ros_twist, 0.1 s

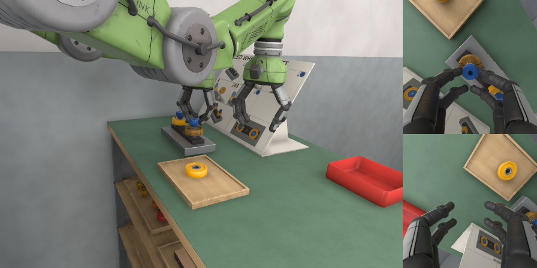R 475 -284 139, 0 0 -100, 0 100 0, 55, tips 18 -36 147, 18 35 147, -18 35 147, -18 -35 147. L 564 -78 92, 0 0 -100, -13 99 0, 24, tips 19 20 147, 18 -19 147, -18 -10 144, -18 9 143. Base. Camera -149 -426 323, 86 40 -33, 44 -90 5

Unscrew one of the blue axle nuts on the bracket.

right_twist: {linear: {x: 0.000, y: 0.000, z: 0.000}, angular: {x: 0.00, y: 0.00, z: 0.00}}
right_gripper: {position: 0.056}
right_thumb: {thumb_x: 0.000, thumb_y: 0.000, thumb_z: 0.000}
right_index: {index_x: 0.000, index_y: 0.000, index_z: 0.000}
right_middle: {middle_x: 0.000, middle_y: 0.000, middle_z: 0.000}
right_ring: {ring_x: 0.000, ring_y: 0.000, ring_z: 0.000}
left_twist: {linear: {x: -0.017, y: 0.038, z: -0.003}, angular: {x: -0.04, y: 0.03, z: 2.27}}
left_gripper: {position: 0.008}
left_thumb: {thumb_x: 0.000, thumb_y: 0.000, thumb_z: 0.000}
left_index: {index_x: 0.000, index_y: 0.000, index_z: 0.000}
left_middle: {middle_x: 0.000, middle_y: 0.000, middle_z: 0.000}
left_ring: {ring_x: 0.000, ring_y: 0.000, ring_z: 0.000}
cmd_vel: {linear: {x: 0.000, y: 0.000}, angular: {z: 0.00}}
